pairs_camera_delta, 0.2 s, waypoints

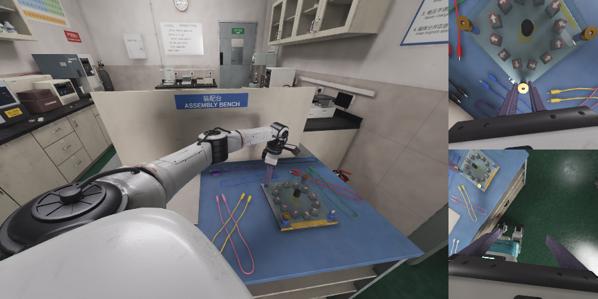R 311 77 -28, 0 85 53, 59 43 -68, 128. L 212 146 730, -1 85 53, -43 48 -76, 26. Base. Head 54 32. Camera 575, 0 -85 -53

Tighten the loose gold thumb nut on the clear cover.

L: position x=+0 y=+0 z=-1 rotation rx=-0.5 ry=+22.9 rz=+14.3 grip=-26 | base forward=+0 left=+0 turn_left=+0.0
